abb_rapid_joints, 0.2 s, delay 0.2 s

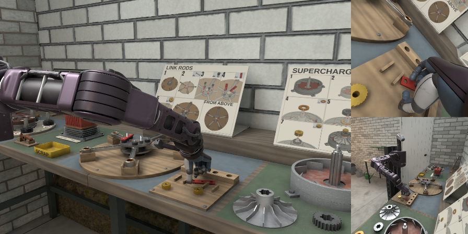R joints 98 78 -123 92 101 -28 -15, 480 -392 19, 0 0 -100, 94 35 0, 15, tips 14 20 90, 14 59 92, 5 37 63, -8 34 55, -18 33 50. Torso joints 631. Base. Camera -120 -917 384, 69 69 -22, 70 -71 -1
MoveAbsJ [98.2,78.4,-123.3,91.7,101.1,-28.5,-15.4], vmax, fine, tool0;
g_MoveTo 15.3;
Set_thumb [14.1,19.8,90.5];
Set_index [14.2,58.6,91.8];
Set_middle [5.1,36.9,62.6];
Set_ring [-8.5,33.9,55.3];
Set_little [-17.9,33.2,49.9];
Set_torso [631.2];
Set_base [0.0,0.0,0.0];

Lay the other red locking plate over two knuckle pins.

MoveAbsJ [88.9,72.7,-114.6,77.8,126.4,-35.9,-50.7], vmax, fine, tool0;
g_MoveTo 15.4;
Set_thumb [14.4,19.6,90.5];
Set_index [14.2,58.6,91.2];
Set_middle [5.1,37.0,62.6];
Set_ring [-8.8,33.7,55.6];
Set_little [-17.7,33.2,49.9];
Set_base [0.0,0.1,0.0];
